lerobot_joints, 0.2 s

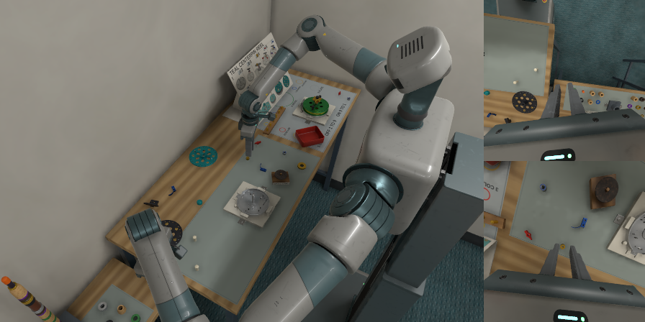R joints 96 31 -126 103 -92 56 -124, 577 -185 59, 0 0 -100, -25 97 0, 27. L joints 37 67 -30 112 77 -105 49, 497 479 182, -1 -1 -100, -28 96 0, 19. Torso joints 834. Base. Camera 85 754 1139, 33 -59 -73, -87 -49 -1
{"right_j1.pos": 95.7, "right_j2.pos": 31.2, "right_j3.pos": -126.5, "right_j4.pos": 102.6, "right_j5.pos": -92.5, "right_j6.pos": 56.2, "right_j7.pos": -124.1, "right_grip.pos": 21, "left_j1.pos": 37.2, "left_j2.pos": 67.2, "left_j3.pos": -29.7, "left_j4.pos": 111.8, "left_j5.pos": 76.8, "left_j6.pos": -105.2, "left_j7.pos": 48.9, "left_grip.pos": 15, "t1.pos": 834.1, "forward.pos": 0.0, "left.pos": 0.0, "turn_left.pos": 0.0}

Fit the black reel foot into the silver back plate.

{"right_j1.pos": 94.8, "right_j2.pos": 31.0, "right_j3.pos": -126.7, "right_j4.pos": 102.1, "right_j5.pos": -93.4, "right_j6.pos": 55.5, "right_j7.pos": -123.9, "right_grip.pos": 21, "left_j1.pos": 46.0, "left_j2.pos": 54.5, "left_j3.pos": -36.3, "left_j4.pos": 104.4, "left_j5.pos": 69.4, "left_j6.pos": -109.7, "left_j7.pos": 50.7, "left_grip.pos": 15, "t1.pos": 834.2, "forward.pos": 0.1, "left.pos": 0.0, "turn_left.pos": 0.0}
